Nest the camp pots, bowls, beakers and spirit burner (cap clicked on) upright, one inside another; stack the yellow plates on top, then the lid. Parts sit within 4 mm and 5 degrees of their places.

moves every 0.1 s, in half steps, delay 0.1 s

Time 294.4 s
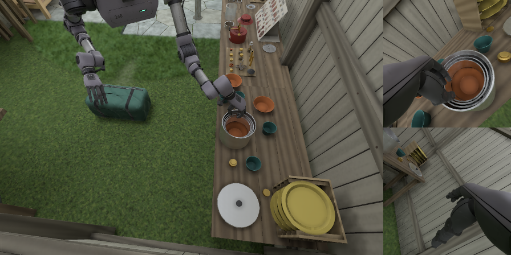C559 R375694412504583445558453434096t515488623i526606624m505606625r484606622l460602603e323656525 L556717407497600501403497525026t515474624i522433625m505433625r489460566l473462559e488677483

L501488602501476496500
L502496606502476498500
L502506604502476498500
L501514602501478496500
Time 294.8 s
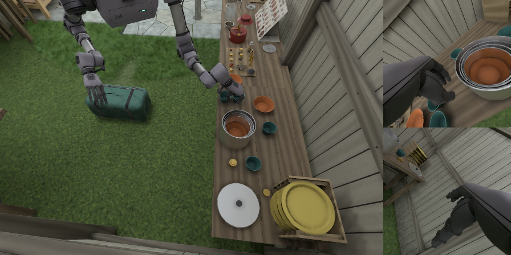C559 R375694412504583445558453434096t515488623i526605624m505606625r484606622l460602603e323656525 L556715429500600501400499509026t515474624i522433625m505433625r489460566l473462559e487683499

L501526602501478496500
L501534602501478496500
L502540598501478496500
L502542594502480498500
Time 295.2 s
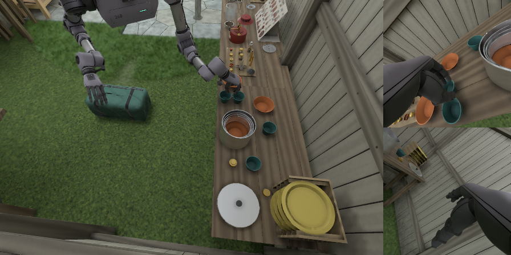C559 R375694412504583445558453434096t515488623i526605624m505606625r484606622l460602603e323656525 L556720450503600501400503492026t515474624i522433625m505433625r489460566l473462559e486686518

L502544594502480498500
L500544596501478496500
L500546596499478496500
L500544594499478496500
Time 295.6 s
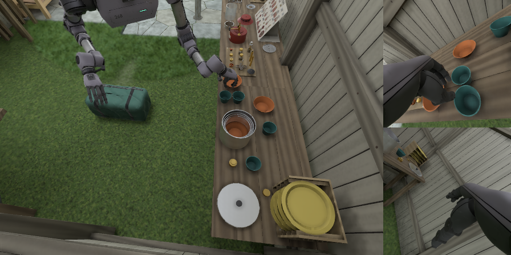C559 R375694412504583445558453434096t515488623i526606624m505606625r484606622l460602603e323656525 L557730470505600502403506477026t515474624i522433625m505433625r489460566l473462559e486685536

L501542592501480496500
L500542588501480496500
L502534575502484498500
L501524555500488498500
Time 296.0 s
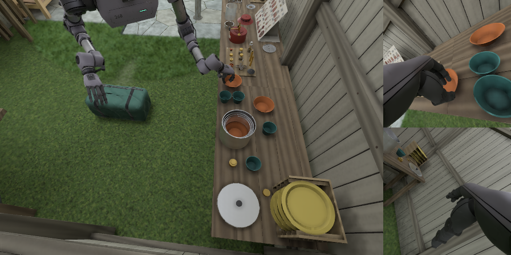C559 R375694412504583445558453434096t515488623i526605624m505606625r484606622l460602603e323656525 L557739489508600503407508463026t515474624i522433625m505433625r489460566l473462559e487681549

L500514531
L499508515500496500500
L501504506
hold
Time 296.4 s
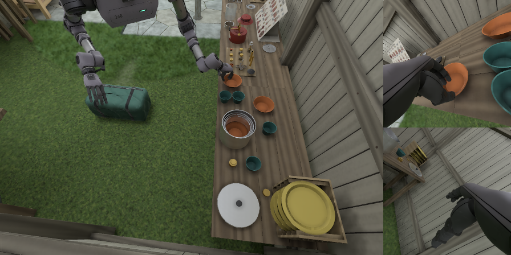C559 R375694412504583445558453434096t515488623i526605624m505606625r484606622l460602603e323656525 L557741496508600503409508459026t515474625i522433625m505433625r489460566l473462559e487680552

L500500500
hold
hold
L498516500502500500500
L498534500
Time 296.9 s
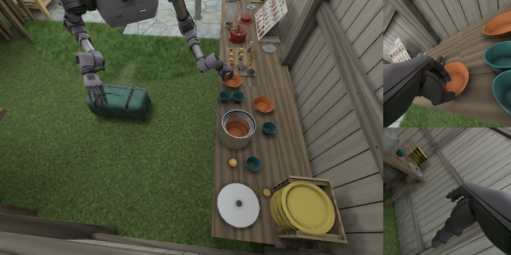C559 R375694412504583445558453434096t515488623i526605624m505606625r484606622l460602603e323656525 L557743496508600504409509459026t515474624i522433625m505433625r489460566l473462559e487680552

L498544498
L498540498
L500536500
L500532500
